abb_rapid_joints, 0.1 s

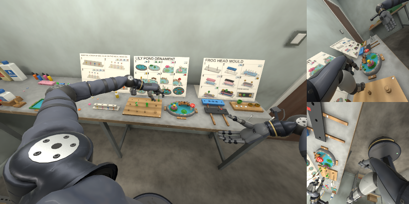R joints 54 29 -40 76 100 -93 117, 557 -61 129, -21 98 -4, -9 -6 -99, 96, tips 15 -12 123, 21 106 124, 4 106 125, -13 107 122, -28 104 102. L joints 64 72 -75 88 138 -36 -65, 583 331 93, 26 -33 -91, -62 66 -42, 27, tips 15 -17 124, 15 -76 125, 6 -43 74, -10 -40 66, -21 -39 59. Torso joints 629. Base. Head 35 42. Camera 119 48 547, 61 43 -67, 57 -82 0
T_ROB_R: MoveAbsJ [53.5,28.5,-40.3,75.8,100.2,-92.7,116.9], vmax, fine, tool0;
T_ROB_R: g_MoveTo 96.0;
T_ROB_R: Set_thumb [14.9,-12.1,123.1];
T_ROB_R: Set_index [21.1,105.7,124.2];
T_ROB_R: Set_middle [4.0,106.3,125.3];
T_ROB_R: Set_ring [-12.5,106.7,121.6];
T_ROB_R: Set_little [-28.2,104.4,102.2];
T_ROB_L: MoveAbsJ [63.7,72.5,-74.5,87.9,137.9,-36.3,-64.7], vmax, fine, tool0;
T_ROB_L: g_MoveTo 27.3;
T_ROB_L: Set_thumb [15.0,-17.5,124.4];
T_ROB_L: Set_index [15.2,-76.1,125.5];
T_ROB_L: Set_middle [6.0,-43.4,74.1];
T_ROB_L: Set_ring [-10.1,-40.2,65.9];
T_ROB_L: Set_little [-21.2,-39.3,59.2];
Set_torso [628.8];
Set_base [0.0,0.0,0.0];
Set_head [35.0,42.0];

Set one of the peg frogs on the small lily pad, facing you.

T_ROB_R: Set_thumb [14.9,-12.0,123.1];
T_ROB_L: MoveAbsJ [61.1,71.4,-70.4,81.8,143.1,-47.4,-77.8], vmax, fine, tool0;
T_ROB_L: Set_thumb [15.1,-17.0,124.4];
T_ROB_L: Set_index [15.2,-76.4,125.5];
T_ROB_L: Set_middle [6.5,-43.6,74.6];
T_ROB_L: Set_ring [-10.2,-40.1,65.9];
T_ROB_L: Set_little [-21.0,-39.0,58.4];
